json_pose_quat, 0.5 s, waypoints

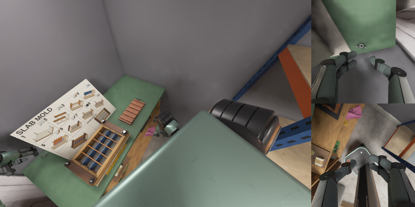R 277 -242 881, 0 0 -100, -53 -85 0, 30, tips 0 -24 145, 12 23 146, -12 23 146. L 637 431 946, 29 -6 -95, -4 100 -8, 29, tips 0 23 145, 12 -23 146, -12 -23 146. Base. Camera 110 -46 1586, 46 -38 -80, -63 -77 0
{"right": {"position": [0.277, -0.242, 0.881], "rotation": [0.000, 0.961, -0.277, 0.002], "gripper": 0.030, "thumb": [0.000, -0.024, 0.145], "index": [0.012, 0.023, 0.146], "middle": [-0.012, 0.023, 0.146]}, "left": {"position": [0.637, 0.431, 0.946], "rotation": [0.146, -0.028, 0.988, -0.035], "gripper": 0.029, "thumb": [0.000, 0.023, 0.145], "index": [0.012, -0.023, 0.146], "middle": [-0.012, -0.023, 0.146]}, "base": [0.000, 0.000, 0.000]}

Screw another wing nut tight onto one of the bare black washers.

{"right": {"middle": [-0.012, 0.022, 0.146]}, "left": {"position": [0.651, 0.429, 0.909], "rotation": [0.149, -0.028, 0.988, -0.033]}}
